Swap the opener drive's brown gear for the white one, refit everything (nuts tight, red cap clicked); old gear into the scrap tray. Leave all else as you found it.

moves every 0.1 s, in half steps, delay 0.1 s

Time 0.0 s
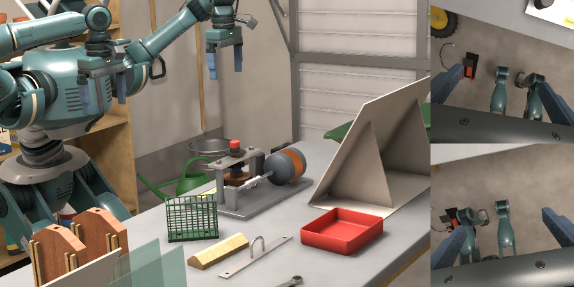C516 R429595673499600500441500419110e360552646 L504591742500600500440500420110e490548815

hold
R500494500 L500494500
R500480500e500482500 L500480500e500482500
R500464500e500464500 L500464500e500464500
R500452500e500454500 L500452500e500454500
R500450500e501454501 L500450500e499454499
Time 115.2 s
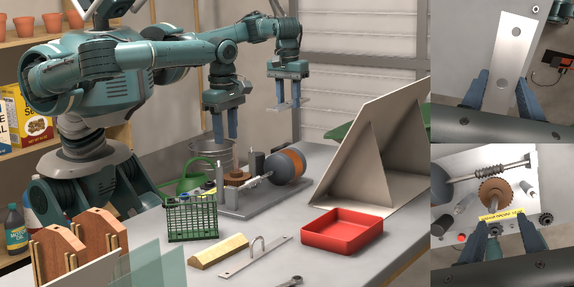C516 R502616665499600500436500423043e436557628 L547615738500600500423500564040e531567811

R517532496
R507564497
R504582499
R501580502
R498568501
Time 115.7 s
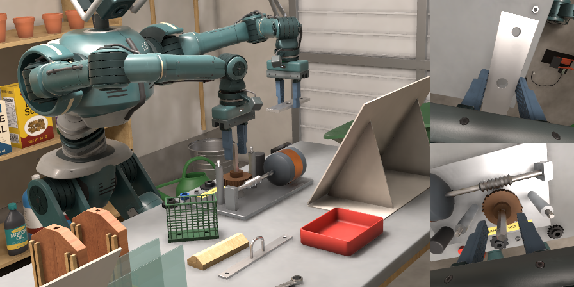C516 R506629665499600500437500423043e440563630 L546615738500600500423500564040e531567811

R500548500e502516499
R500532500
R500514500
hold
hold
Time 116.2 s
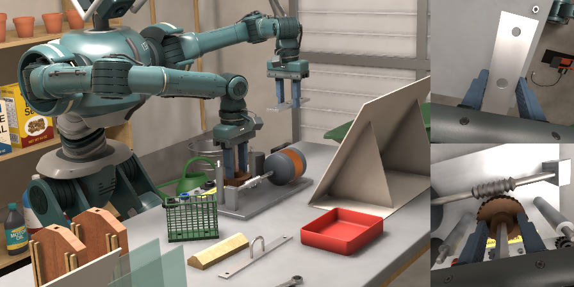C516 R506639665500600500437500423043e442568630 L546615738500600500423500564040e531567811

R500500500500500500460
R500500500500500500460
R500500500500500500460
hold
hold
hold
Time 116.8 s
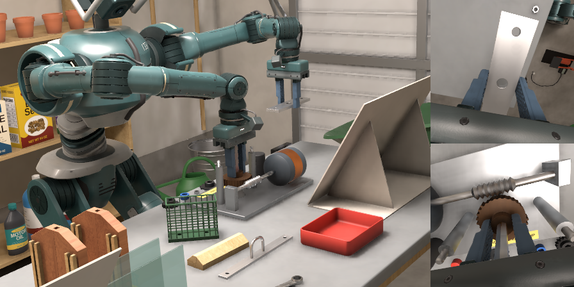C516 R506639665500600500437500423028e442568630 L546615738500600500423500564040e531567811

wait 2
R500482500
R500462500
R499446498
R499440498
R500436500
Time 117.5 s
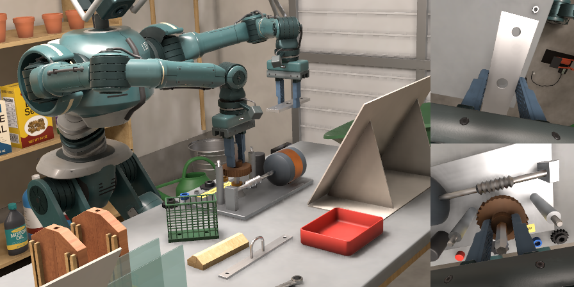C516 R506630665500600500437500423028e441564630 L547615738500600500423500564040e531567811

R500438500
R500438500
R499438498
R498442494
R499452486500502500500
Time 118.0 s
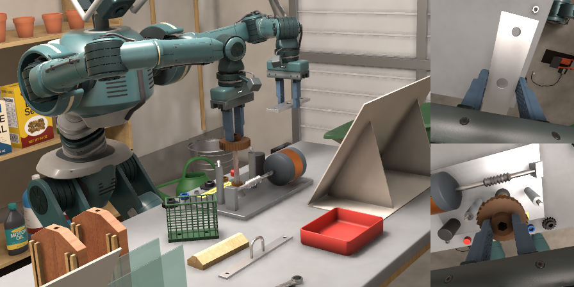C516 R506614664500600500437500423028e439557630 L547615738500600500423500564040e531567811

R500472464500506500500
R501494440500508500500
R499510416500510500500
R498518402500514500500e474510477
R499518396500514500500
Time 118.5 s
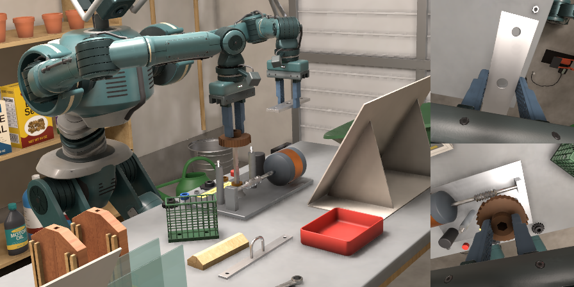C516 R506610650500600500431500427028e435556627 L546615738500600500423500564040e531567811

R499516396500514500500
R499518396500514500500
R499520396497514500500
R499520396497514500500
R500518398500514500500
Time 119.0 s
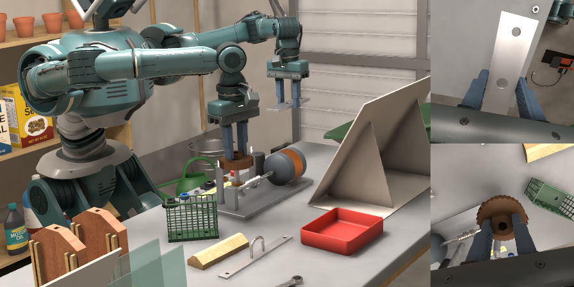C516 R505615622500600500423500437028e431560623 L546615738500600500423500564040e531567811

R500518400500514500500
R500516410500512500500
R500512433499508498500
R501508456497506500500
R501502479
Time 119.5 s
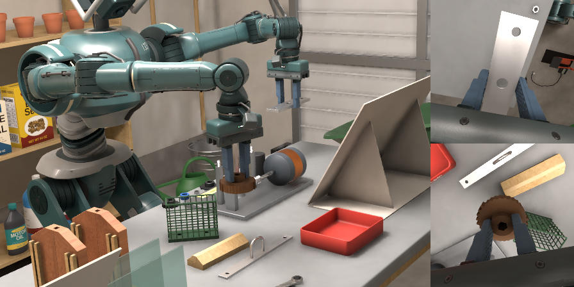C516 R505620600500600501416501445028e434566624 L547615738500600500423500564040e531567811

hold
hold
hold
hold
B504498504
B514494516
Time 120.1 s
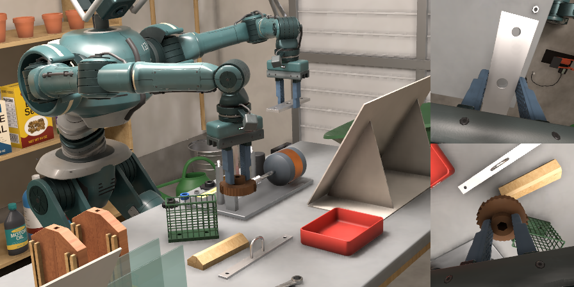C516 R505620598500600500416500446028e435566625 L546615738500600500423500564040e531567811

B528489532
B542484547
B551481556
R502502499 L502500499501500502500 B553480558
B549481554
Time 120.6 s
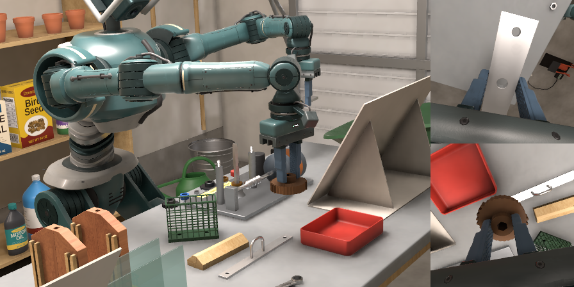C516 R536620596500600500425500434028e458566613 L556615740500600500414500552040e530567811

B540484545
B527489532
B512495515
hold
hold
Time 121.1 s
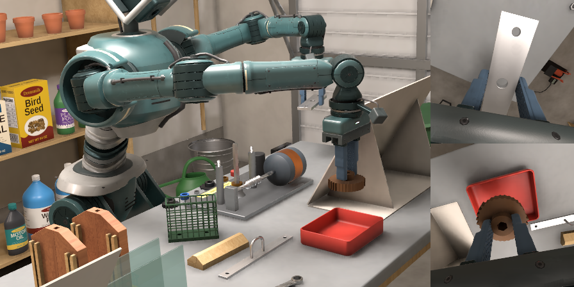C516 R561620597499600500433499425028e487566604 L564615742499600500409499541040e529567809

hold
hold
hold
hold
R498516501
R496534502
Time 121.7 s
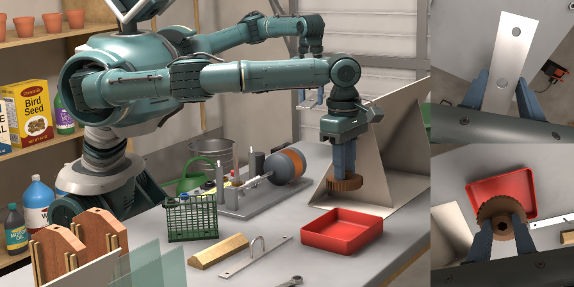C516 R560620597500600500433500426028e486566604 L563615743500600500409500541040e529567809

R496552500
R496558502
R494560502
R494560502
R496560500
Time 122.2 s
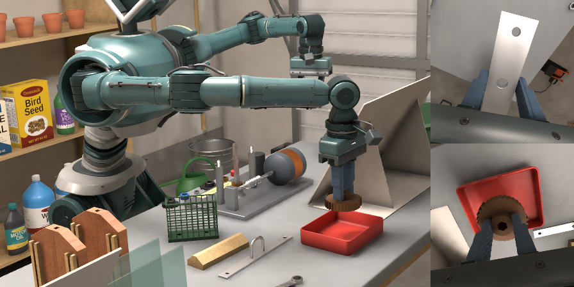C516 R559633597500600500433500425028e485572602 L563615742500600500409500541040e529567809

R498558501
R498548501
R501538502
R500526500
R500520500500500500515
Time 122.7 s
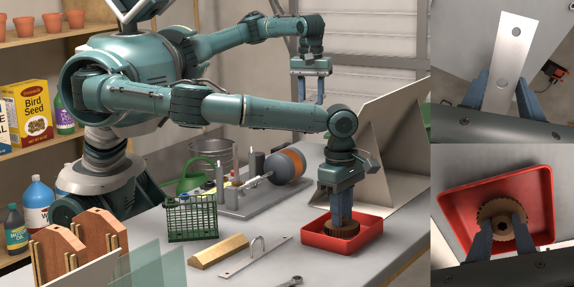C516 R559646597500600500433500425028e485579602 L563615742500600500409500541040e529567809

hold
hold
hold
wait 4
R498500501
hold
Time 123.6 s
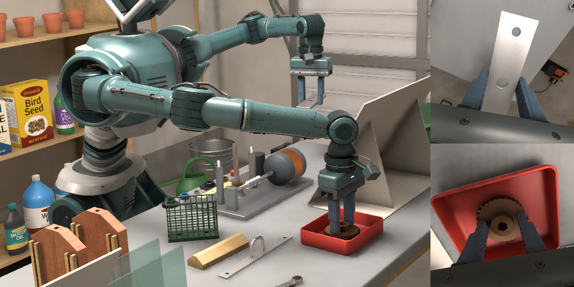C516 R559649597500600500433500425043e485580602 L563615743500600500409500541040e529567809

hold
hold
R500482500
R495464498
R480452494
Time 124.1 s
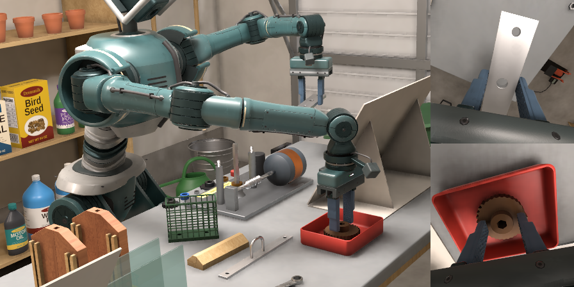C516 R558646597500600500433500425043e485580601 L563615742500600500409500541040e529567809

R462456488500498500500
R439468481
R417484475500496500500
R404494470500496500500
R401498469500496500500e406486445
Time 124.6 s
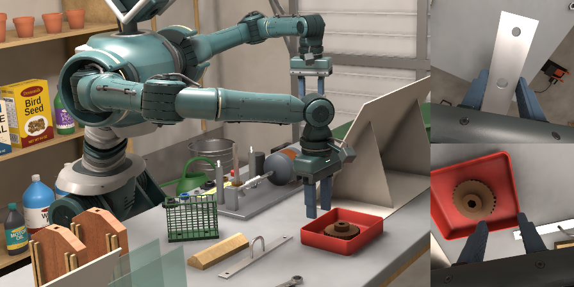C516 R543638593500600499435500424043e472573590 L563615743500600500409500541040e529567809

R401500469501496502500e408488455
R400498469501496502500
R399498468500496500500
R399500468500496500500
R400500469501496502500
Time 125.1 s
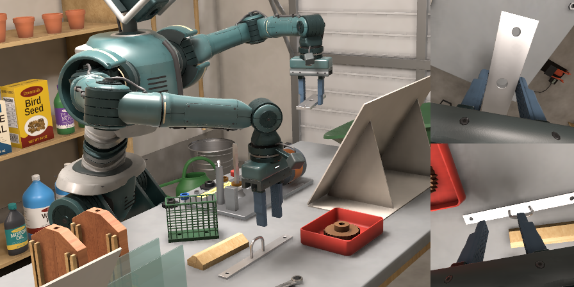C516 R517638585501600499438500422043e446571578 L563615742500600500409500541040e529567809

R401498469501496502500
R406498469501496502500
R414498472
R435500480501498502500
R458500488
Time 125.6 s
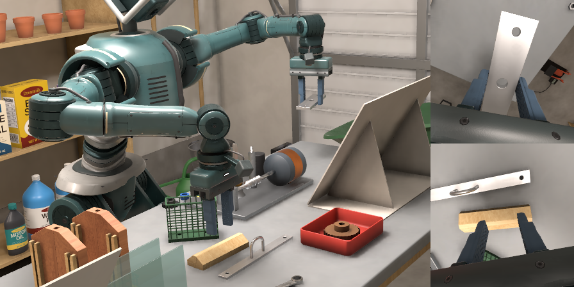C516 R493637578500600500440500420043e420574575 L563615742500600500409500541040e529567809

R480500494
R492500497
hold
hold
B499501499
B492504491
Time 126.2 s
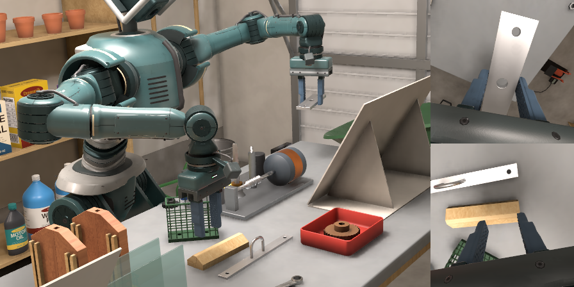C516 R489637576500600500440500420043e414575576 L563615743500600500409500541040e529567809

B479510476
B465516460
B454522449
R498498501499498498500 B449525443
R501498502 B450525443
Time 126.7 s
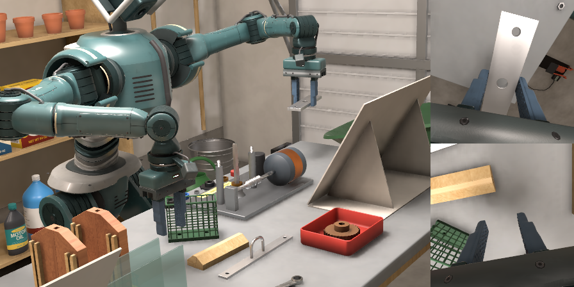C516 R466638583500600501432500426043e391575590 L557615740500600500414499550040e530567810

B456522450
B467516462
B481509477
hold
hold
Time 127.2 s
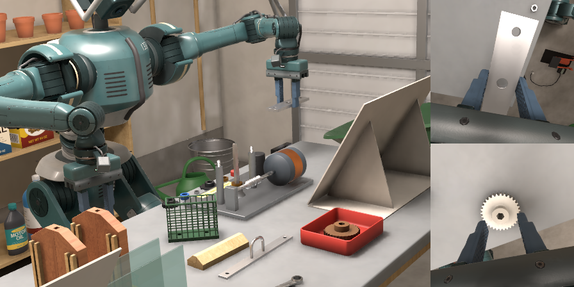C516 R431637598501600500422500437043e358575617 L546614739500600500423500564040e530567812

hold
hold
hold
hold
R500510503500494500500
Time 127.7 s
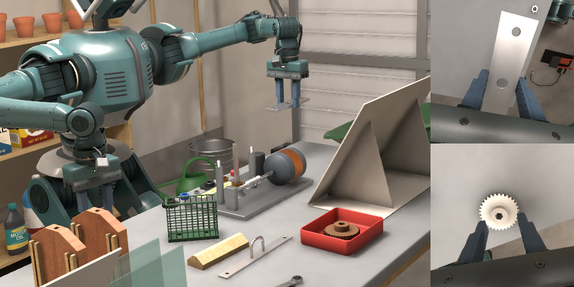C516 R431637598500600500422500437043e359575616 L546615738500600500423500564040e531567812

R501518507500488500500
R502530512500482500500
R503536513500478500500
R500536510500484500500
R499534506500492500500
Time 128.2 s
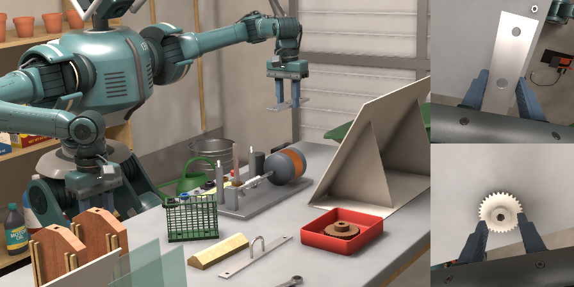C516 R431643600500600500430500428043e359576616 L546615738500600500423500564040e530567812

R500530503
R500526500
R500514500
R500504500
R500500500
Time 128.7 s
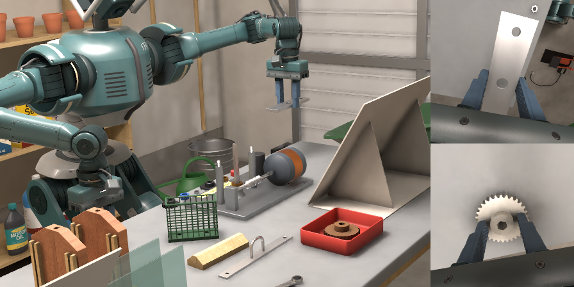C516 R431650601500600500433500426043e360577616 L546615738500600500423500564040e530567812

R500500500500500500460
R500500500500500500460
R500500500500500500461
hold
hold
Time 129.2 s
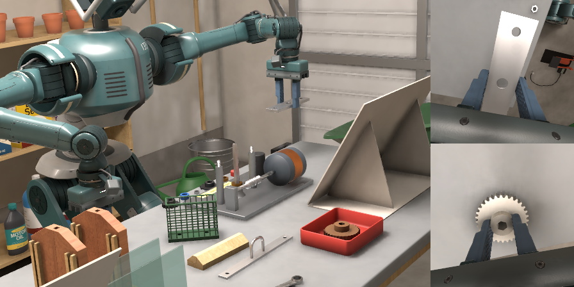C516 R431650601500600500433500426028e360577616 L546615738500600500423500564040e530567812

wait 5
R503500498
hold
hold
hold
R500480500
R500456500
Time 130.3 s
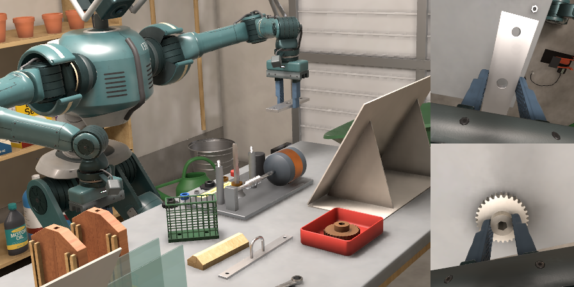C516 R432650600500600500433500426028e360577616 L546615738500600500423500564040e530567812

R504434505
R512426511
R532434528
R555446546500498500500
R571458561e563474480
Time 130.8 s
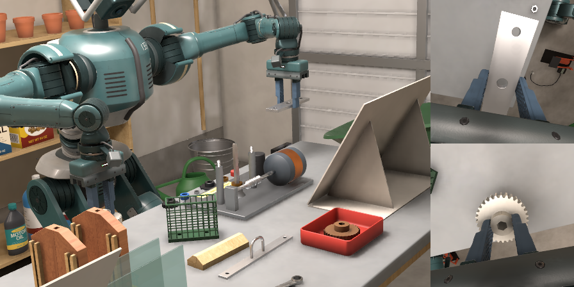C516 R435635603500600500433500426028e361575616 L546614738500600500423500564040e530567812

R578468568e576472480
R582472570500498500500e583474482
R580472572e585472488
R582472570502498499500
R582472570
